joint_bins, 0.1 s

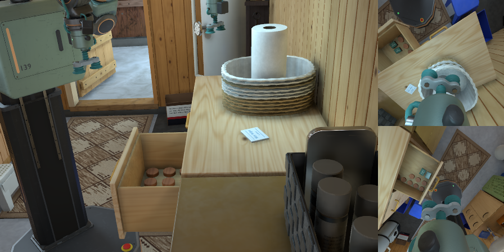R joints 158 -8 35 104 11 -53 26, 459 -14 1143, 0 0 -100, 0 -100 0, 40. L joints 147 -5 -61 110 -48 -45 -17, 416 480 1135, 0 0 -100, 0 100 0, 40. Torso joints 689. Camera 1385 -457 1452, -69 57 -44, 66 75 -6

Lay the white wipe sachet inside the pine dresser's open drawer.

128 128 128 128 128 128 128 255 128 128 128 128 128 128 128 255 128
